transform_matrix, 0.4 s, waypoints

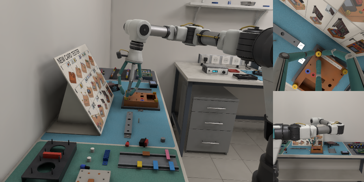R 482 -417 69, 15 3 -99, -11 -99 -5, 24, tips 0 -19 199, 16 9 200, -16 10 200. Base. Camera 647 548 398, -20 -93 -31, -98 19 6
matrix: 0.983 -0.107 0.147 0.482 -0.113 -0.993 0.030 -0.417 0.142 -0.046 -0.989 0.069; gripper: 0.024; thumb: 0.000 -0.019 0.199; index: 0.016 0.009 0.200; middle: -0.016 0.010 0.200
base: 0.000 0.000 0.000

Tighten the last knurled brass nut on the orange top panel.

matrix: 0.786 0.618 0.014 0.485 0.618 -0.786 0.006 -0.416 0.014 0.004 -1.000 0.068
